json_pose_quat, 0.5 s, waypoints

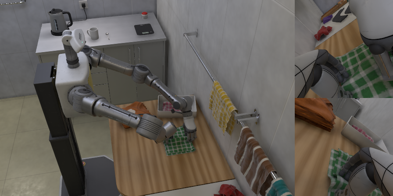R 551 -177 17, 0 0 -100, 32 95 0, 30, tips 14 24 135, 25 72 136, 6 70 135, -11 68 132. L 682 -186 17, -1 0 -100, -12 99 0, 30, tips 14 -25 135, 25 -72 136, 7 -70 135, -12 -69 131. Base. Camera 240 -1406 1400, 12 76 -63, 98 -18 -3
{"right": {"position": [0.551, -0.177, 0.017], "rotation": [0.000, 0.160, 0.987, 0.000], "gripper": 0.030, "thumb": [0.014, 0.024, 0.135], "index": [0.025, 0.072, 0.136], "middle": [0.006, 0.070, 0.135], "ring": [-0.011, 0.068, 0.132]}, "left": {"position": [0.682, -0.186, 0.017], "rotation": [0.004, 0.060, -0.998, -0.001], "gripper": 0.030, "thumb": [0.014, -0.025, 0.135], "index": [0.025, -0.072, 0.136], "middle": [0.007, -0.070, 0.135], "ring": [-0.012, -0.069, 0.131]}, "base": [0.000, 0.000, 0.000]}

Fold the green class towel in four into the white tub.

{"right": {"position": [0.550, -0.178, 0.013], "rotation": [-0.001, 0.160, 0.987, -0.001], "gripper": 0.010, "thumb": [0.016, 0.036, 0.135], "index": [0.025, 0.059, 0.136], "middle": [0.006, 0.061, 0.135], "ring": [-0.011, 0.057, 0.132]}, "left": {"position": [0.682, -0.186, 0.014], "rotation": [0.004, 0.059, -0.998, 0.000], "gripper": 0.011, "thumb": [0.016, -0.035, 0.134], "index": [0.025, -0.061, 0.136], "middle": [0.007, -0.061, 0.135], "ring": [-0.012, -0.060, 0.131]}}
